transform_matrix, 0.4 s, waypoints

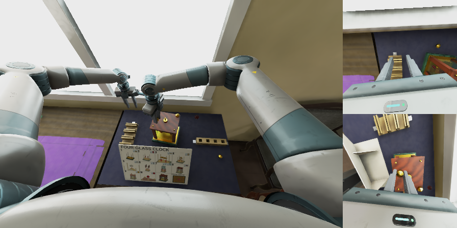R 500 118 1056, 0 0 -100, 93 -36 0, 24. L 657 332 977, 0 0 -100, 11 -99 0, 46. Base. Camera 131 8 1636, 58 4 -81, 7 -100 0
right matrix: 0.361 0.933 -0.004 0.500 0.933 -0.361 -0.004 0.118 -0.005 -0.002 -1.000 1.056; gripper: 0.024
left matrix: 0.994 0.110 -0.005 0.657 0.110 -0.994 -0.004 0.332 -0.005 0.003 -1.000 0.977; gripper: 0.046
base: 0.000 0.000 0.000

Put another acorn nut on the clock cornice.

right matrix: 0.176 0.984 0.001 0.491 0.984 -0.176 0.006 0.164 0.006 -0.001 -1.000 1.027; gripper: 0.000
